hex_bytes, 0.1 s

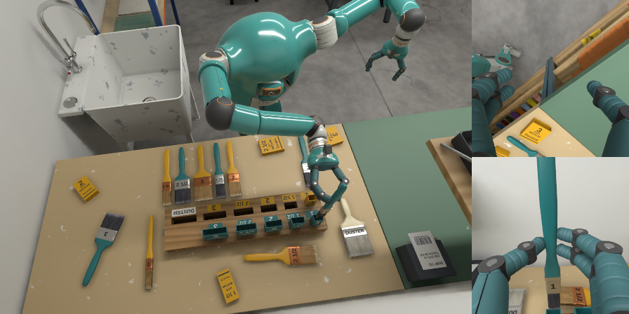R 236 720 253, 10 5 -99, -99 -2 -10, 10, tips 0 -13 143, 12 14 145, -12 13 145. L 568 834 835, 0 100 1, 80 1 -60, 92, tips 0 55 146, 12 -54 147, -12 -54 147. Base. Camera 1010, -4 88 47, 100 5 0

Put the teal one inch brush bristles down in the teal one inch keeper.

7B47FB7FC7F47F781BFFF80080080080080080080080080080080080080080080043E800800800800800800800800800800800800
